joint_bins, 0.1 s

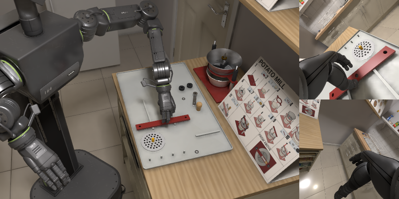R joints 142 87 -119 137 80 -80 51, 401 -299 318, 0 0 -100, 100 0 0, 81, tips 13 -10 103, 18 89 104, 3 90 105, -11 90 102, -24 88 86. L joints 63 74 -92 119 61 -32 11, 430 240 51, 0 0 -100, -74 68 0, 33, tips 13 -17 104, 20 -62 105, 5 -63 105, -8 -34 55, -18 -33 50. Torso joints 774. Base. Camera 848 -521 1012, -38 60 -70, 84 54 0

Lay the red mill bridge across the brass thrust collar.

128 128 128 128 128 128 128 255 128 128 128 128 128 128 128 128 128 128 128 128 128 128 128 125 126 127 125 125 131 128 138 128 128 128 128 128 128 128 128 128 128 128 128 128 128 128 128 128 128 128
